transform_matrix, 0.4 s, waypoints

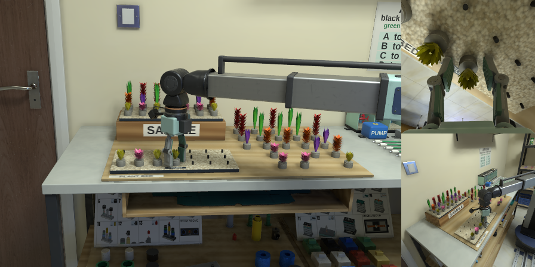R 783 -386 40, 0 0 -100, -70 -71 0, 44. Base. Camera 836 690 445, -11 -95 -29, -99 11 3
matrix: 0.710 -0.704 0.001 0.783 -0.704 -0.710 -0.002 -0.386 0.003 0.001 -1.000 0.040; gripper: 0.044
base: 0.000 0.000 0.000

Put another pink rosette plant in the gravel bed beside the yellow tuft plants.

matrix: 0.710 -0.704 0.002 0.783 -0.704 -0.710 -0.003 -0.386 0.003 0.000 -1.000 0.067
